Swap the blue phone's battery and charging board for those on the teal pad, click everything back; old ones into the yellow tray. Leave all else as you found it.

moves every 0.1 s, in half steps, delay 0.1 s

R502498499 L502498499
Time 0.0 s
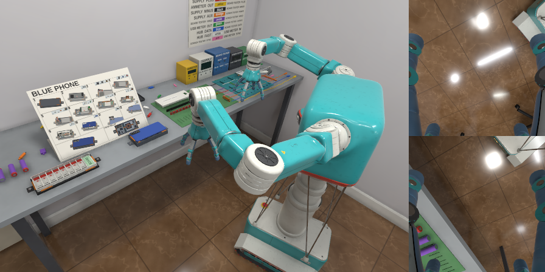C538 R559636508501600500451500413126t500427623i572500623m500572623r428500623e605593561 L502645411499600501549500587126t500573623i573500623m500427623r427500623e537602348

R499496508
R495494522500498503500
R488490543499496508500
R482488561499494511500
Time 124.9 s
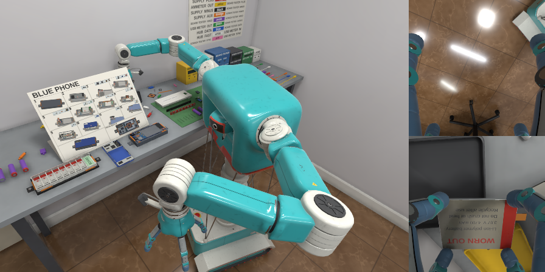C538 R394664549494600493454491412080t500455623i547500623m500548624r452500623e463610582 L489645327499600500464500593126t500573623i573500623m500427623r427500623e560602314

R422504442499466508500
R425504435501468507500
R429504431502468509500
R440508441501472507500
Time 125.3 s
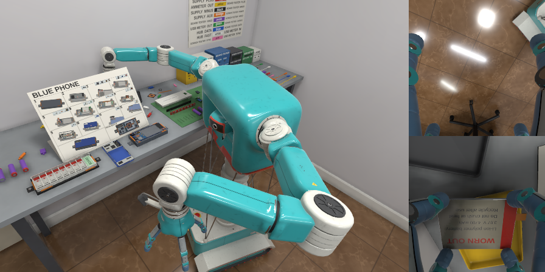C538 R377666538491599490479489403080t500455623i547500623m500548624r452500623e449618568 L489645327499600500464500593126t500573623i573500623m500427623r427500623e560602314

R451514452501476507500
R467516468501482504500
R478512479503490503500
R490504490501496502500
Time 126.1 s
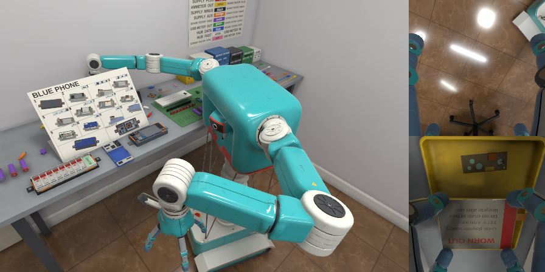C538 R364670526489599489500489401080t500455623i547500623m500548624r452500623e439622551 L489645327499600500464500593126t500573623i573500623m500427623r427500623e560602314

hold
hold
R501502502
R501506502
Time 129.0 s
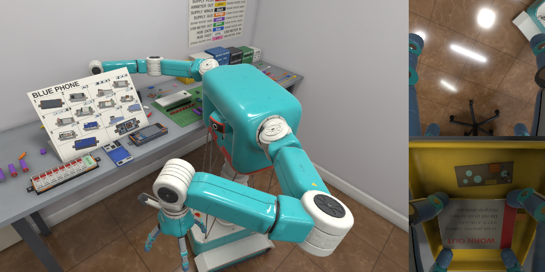C538 R364679526489599489500489401080t500455623i547500623m500548624r452500623e440626551 L489645327499600500464500593126t500573623i573500623m500427623r427500623e560602314

Rt500508499i484500498m500483498r517500498
Rt500502499i492500499m500491499r509500499
Rt500496500i501500500m500499500r501500500
Rt500494500i503500500m500503500r498500500
Ri504500500r497500500
Rt500495500i504500500
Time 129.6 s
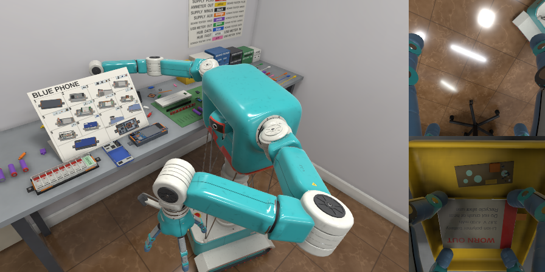C538 R364679526489599489500489401082t500452623i548500623m500548623r452500623e440626551 L489645327499600500464500593126t500573623i573500623m500427623r427500623e560602314

Rt500499500i502500500
hold
R502496499
R502492499
R500482500
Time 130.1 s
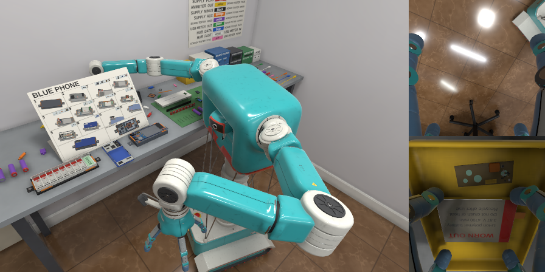C538 R364679525489599489500489401088t500449623i551500623m500551623r449500623e440626551 L489645327499600500464500593126t500573623i573500623m500427623r427500623e560602314

R501472502
R504470505
R509470511500502500500
R518472522500506500500t500492500i508500500m500508500r491500500
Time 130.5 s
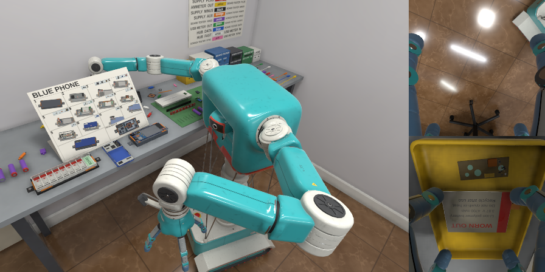C538 R364674526489599489500489401088t500449623i551500623m500551623r449500623e440624552 L489645327499600500464500593126t500573623i573500623m500427623r427500623e560602314

R532470536500510497500t500488500i512500500m500512500r487500500
R544474552503516495500
R554484567504520492500
R560492572505522491500
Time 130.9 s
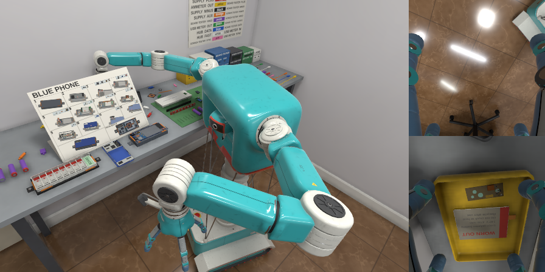C538 R372668535490599492490491401110t500438623i562500623m500561624r438500623e444621561 L489645327499600500464500593126t500573623i573500623m500427623r427500623e560602314

R562494574507524489500
R563496572505524491500
R563502570504522492500
R557506562505520493500e546472545
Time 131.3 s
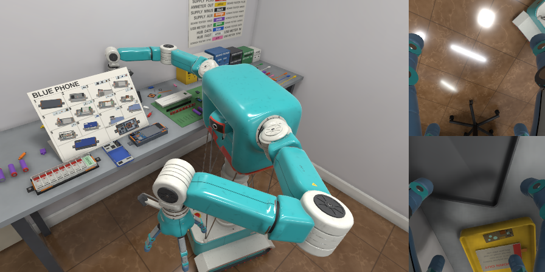C538 R385668551496600497472496404112t500437623i563500623m500562624r437500623e454618575 L489645327499600500464500593126t500573623i573500623m500427623r427500623e560602314

R547510552503516495500e539474533
R536510538502512496500e529480523
R526508526500508497500
R515502516502506499500
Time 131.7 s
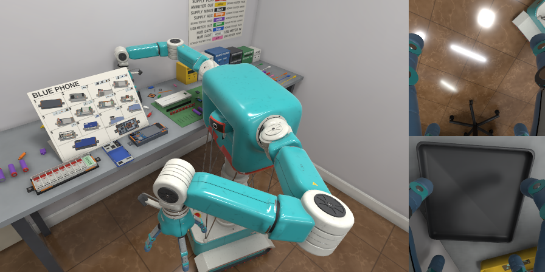C538 R395671561499600500462500408112t500437623i563500623m500562624r437500623e463612583 L489645327499600500464500593126t500573623i573500623m500427623r427500623e560602314

R508498507
hold
hold
R501502502
R500510503499500498500
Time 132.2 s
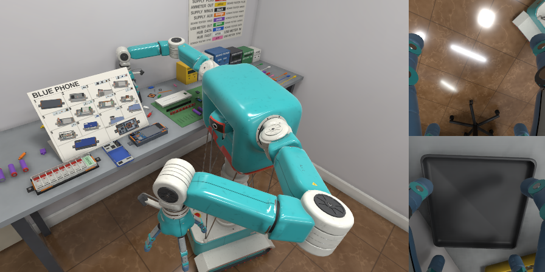C538 R396671562499600501460500408112t500437623i563500623m500562624r437500623e465611584 L489645327499600500464500593126t500573623i573500623m500427623r427500623e560602314

R500520503499502498500
R501526502
R501528502
R501526502
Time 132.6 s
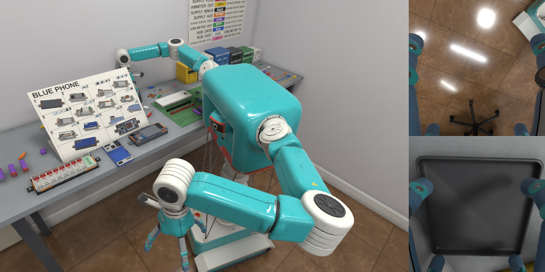C538 R396674562500600500459500409112t500437623i563500623m500562624r437500623e465613584 L489645327499600500464500593126t500573623i573500623m500427623r427500623e560602314

R501520502
R500514500
R502506499500488500500
R504500499500474500500
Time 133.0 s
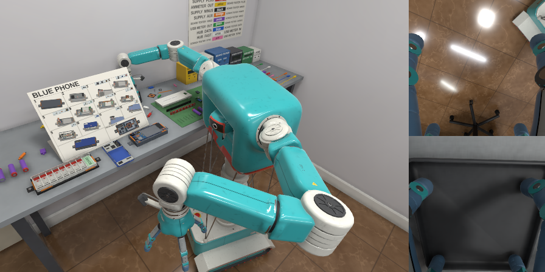C538 R396680563500600500459500409112t500437623i563500623m500562624r437500623e464615583 L489645327499600500464500593126t500573623i573500623m500427623r427500623e560602314

R504498499500468500500
R503498500500466500500
R504498499500464500500
R504498499500462500500
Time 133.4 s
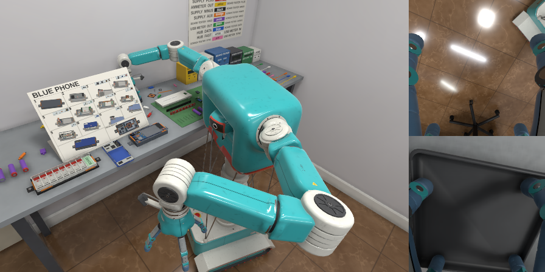C538 R396681562500600500480500402112t500437623i563500623m500562624r437500623e464616584 L489645327499600500464500593126t500573623i573500623m500427623r427500623e560602314

R504498499500466500500
R502498499500470500500
R503498500500474500500m500501499
R503496500500480500500
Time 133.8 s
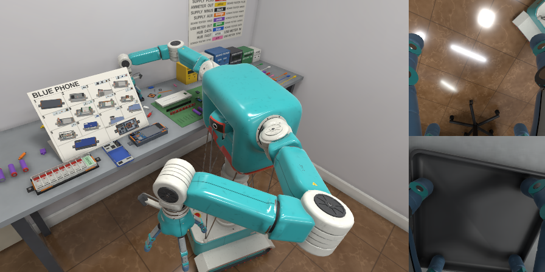C538 R397681562501600500506500400112t500437623i563500623m500562624r437500623e465616584 L489645327499600500464500593126t500573623i573500623m500427623r427500623e560602314

R503494500500494500500
R500490500500508500500m500501500
R500476500
R503460500
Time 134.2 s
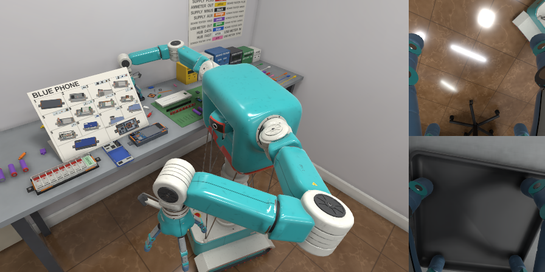C538 R397680562501600500513500401113t500437623i563500623m500563623r437500623e465615584 L489645327499600500464500593126t500573623i573500623m500427623r427500623e560602314

R512448498
R520442497
R525446496
R527458496
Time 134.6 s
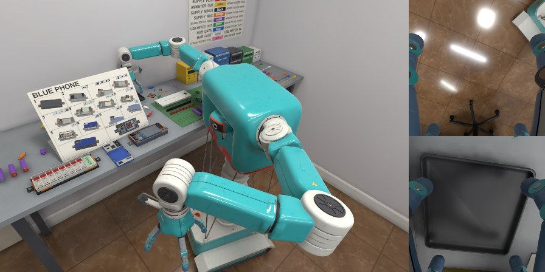C538 R399670562501600500510500401113t500437623i563500623m500564623r437500623e467610585 L489645327499600500464500593126t500573623i573500623m500427623r427500623e560602314

R519476498
hold
R501498502
hold
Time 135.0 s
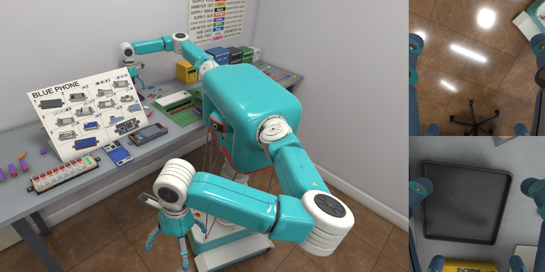C538 R403665561501600500510500401113t500437623i563500623m500564623r437500623e470606586 L489645327499600500464500593126t500573623i573500623m500427623r427500623e560602314

hold
hold
B498500500
B491500500
B481500500
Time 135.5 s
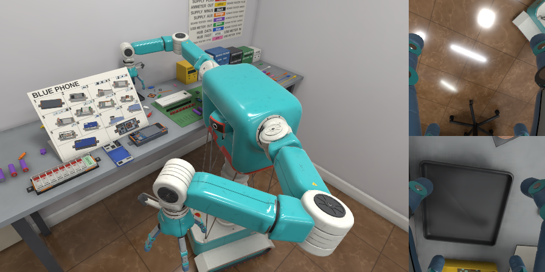C538 R403665561501600500510500401113t500437623i563500623m500564623r437500623e470606587 L489645327499600500464500593126t500573623i573500623m500427623r427500623e561602314

B471500501
B462499503
B454499504
B446499504
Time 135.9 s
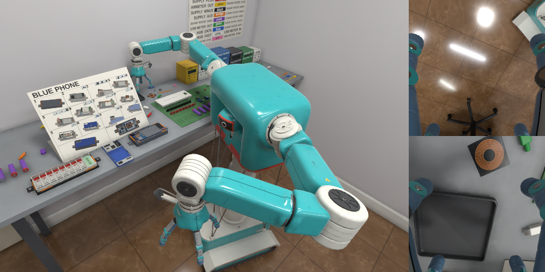C538 R413665565501600500509500400113t500437623i563500623m500564623r437500623e482606591 L498645330499600500464500593126t500573623i573500623m500427623r427500623e571602319

B440499503
B436499502
B433499502
B431499502
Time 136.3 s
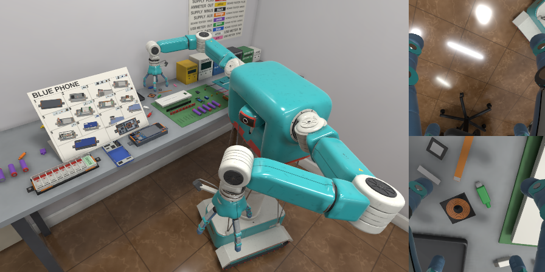C538 R438665575501600500510500400113t500437623i563500623m500564623r437500623e505606600 L524645340499600500464500593126t500573623i573500623m500427623r427500623e595602328

B431499501
B434499500
B437499500
B442500500
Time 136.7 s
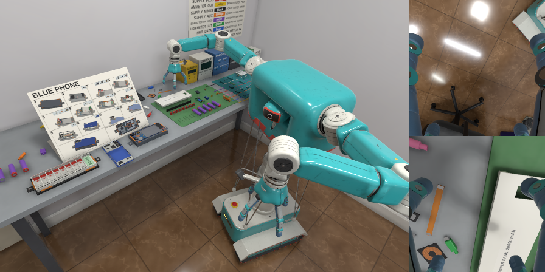C538 R465665585501600500510500401113t500437623i563500623m500564623r437500623e532606611 L552645351499600500463500593126t500573623i573500623m500427623r427500623e623602339

B449500499
B457500499
B465500499
B475500499
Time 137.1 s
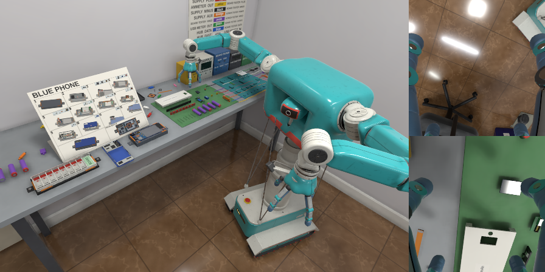C538 R485665593501600500510500401113t500437623i563500623m500564623r437500623e552606619 L573645359499600500463500593126t500573623i573500623m500427623r427500623e644602347

B486500499
B494500497
B496500488
B494500473
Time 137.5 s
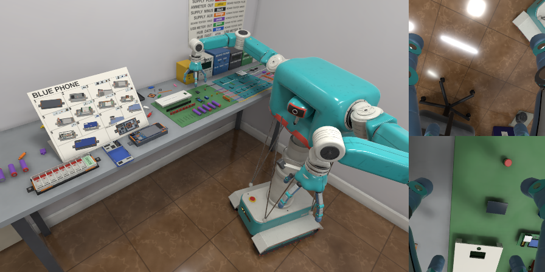C538 R492665596501600500511500401113t500437623i563500623m500564623r437500623e559606621 L579645362499600500463500593126t500573623i573500623m500427623r427500623e651602350

R505496503 L503496503 B491500458
R505496503 B488499447
R501498502 L498498501 B486498436
R501498502 B484497427
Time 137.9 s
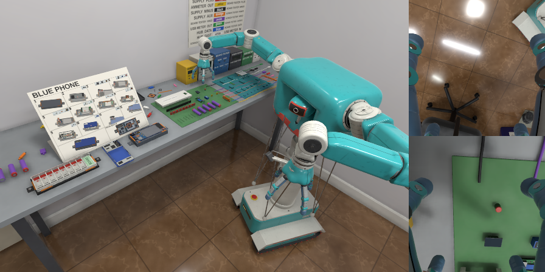C538 R507665610501600500501500400113t500437623i563500623m500564623r437500623e576606629 L570645369499600500473500596126t500573623i573500623m500427623r427500623e640602349

R503498503 B483495421
L500498500 B483493417
R501498502500502500500 L498498501 B484492415
B485490417
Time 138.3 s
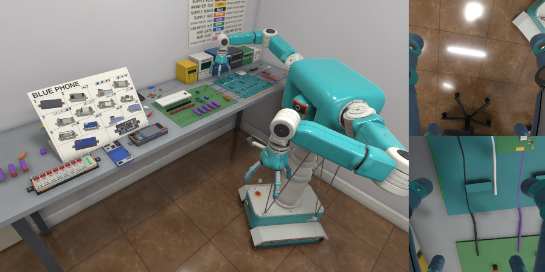C538 R532665630501600500485500401113t500437623i563500623m500564623r437500623e607605638 L558645381499600500488500599126t500573623i573500623m500427623r427500623e621602352

B488489426
R499498498 B492487438
B496486456
R496498498 L500498500
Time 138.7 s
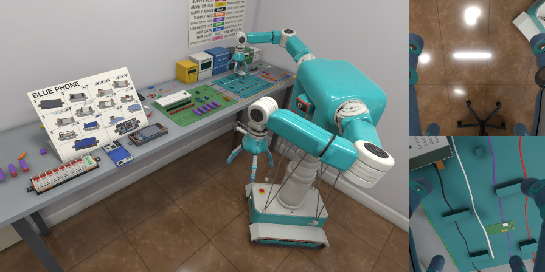C538 R565665648501600500466500406113t500437623i563500623m500564623r437500623e636605643 L544645399499600500506500600126t500573623i573500623m500427623r427500623e603602358

R497496497 L502498496
R499496496501498502500 L506498495
R500498500 L504496499
R501496502500500500500
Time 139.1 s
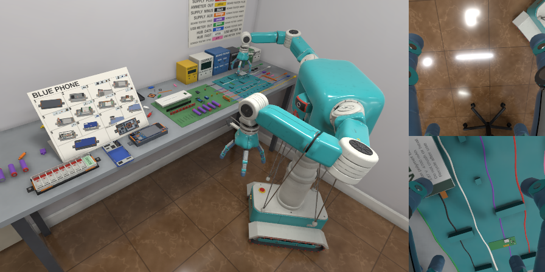C538 R570665651500600500463500407113t500437623i563500623m500564623r437500623e642606643 L540645403499600500510500599126t500573623i573500623m500427623r427500623e598602359

L500498500
hold
hold
hold
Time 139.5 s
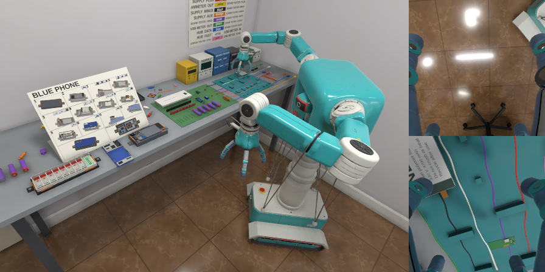C538 R570665651500600500463500407113t500437623i563500623m500564623r437500623e642606643 L540645403499600500510500599126t500573623i573500623m500427623r427500623e598602359

R503498503500504500500t500503500i497500500m500497500r502500500 B500500500
R503500507500512500500t500511500i489500500m500489500r510500500
R504500512500520500500t500512500i488500500m500488500r512500500
R504502515500526500500i490500500m500489500r511500500
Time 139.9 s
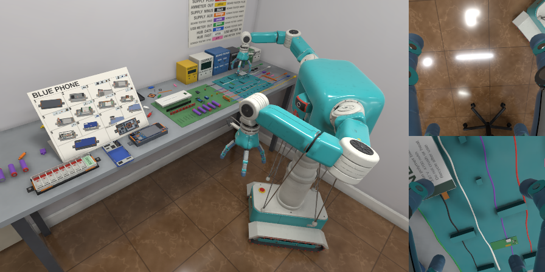C538 R570665652500600500460500409107t500440623i560500623m500561623r439500623e642606643 L540645403499600500510500599126t500573623i573500623m500427623r427500623e598602359

R506502521500530500500t500505500m500495500r504500500
R508502522500534500500t500496500r502500500
R508502522500536500500t500498501i491500500m500491500r508500500
R508502522500536500500t500501500i499500500m500499500r502500500
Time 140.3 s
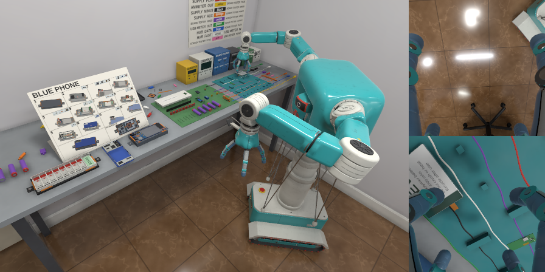C538 R572666656500600500441500420089t500449623i551500623m500551623r448500623e642606643 L540645403499600500510500599126t500573623i573500623m500427623r427500623e598602359

R506504521500534500500t500502500i498500500m500497500r502500500
R508504522500534500500t500503500i503500500m500503500r498500500
R508502522500536500500t500502500
R506502523500536500500
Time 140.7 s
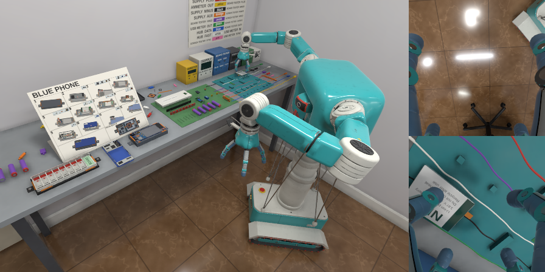C538 R573667660500600500422500438085t500449623i548500623m500548623r452500623e642606643 L540645403499600500510500599126t500573623i573500623m500427623r427500623e598602359

R505504522500534500500
R506504521501534502500i501500500
R508502522501536502500
R508500522500536500500
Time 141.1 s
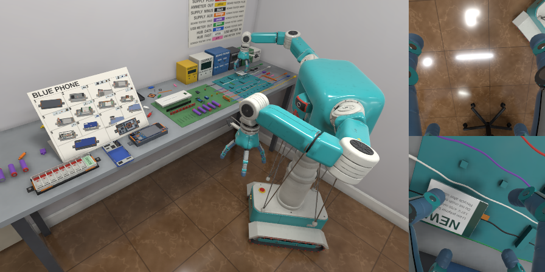C538 R574668665500600500408500461086t500450623i549500623m500549623r451500623e642607643 L540645403499600500510500599126t500573623i573500623m500427623r427500623e598602359

R506502521500534500500
R506502521500532500500
R505502519500530500500
R504502515500524500500
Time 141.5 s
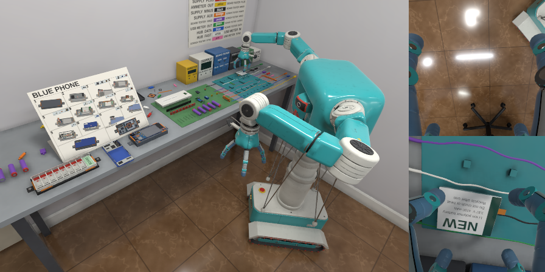C538 R575669670500600500401500486086t500450623i549500623m500549623r451500623e642608643 L540645403499600500510500599126t500573623i573500623m500427623r427500623e598602359

R503500510500518500500
R503498507500512500500
hold
R501498502
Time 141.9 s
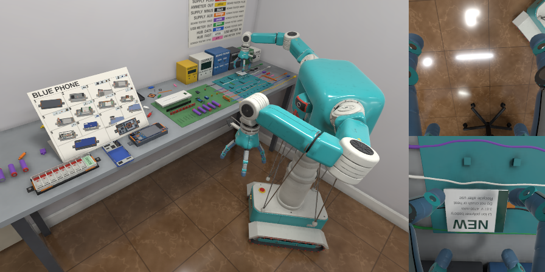C538 R576670673500600500400500501086t500450623i549500623m500549623r451500623e641609643 L540645403499600500510500599126t500573623i573500623m500427623r427500623e598602359

hold
hold
R502504499
R502514499501502502500
R502524499
